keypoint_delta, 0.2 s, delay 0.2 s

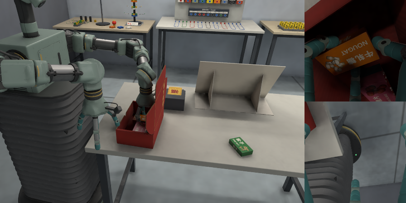R -194 531 687, 0 100 0, -77 0 -64, 142, tips 0 -82 146, 71 41 147, -71 41 147. L -24 661 965, 0 100 0, 98 0 -21, 59, tips 0 38 146, 33 -18 146, -33 -19 147. Base. Camera 1469, 1 50 86, 100 -1 0

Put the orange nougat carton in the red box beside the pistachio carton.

R500500500t500500500i500500500m500500500 L500502501485501504514501497t500495499i489504498m511505497 B500500500
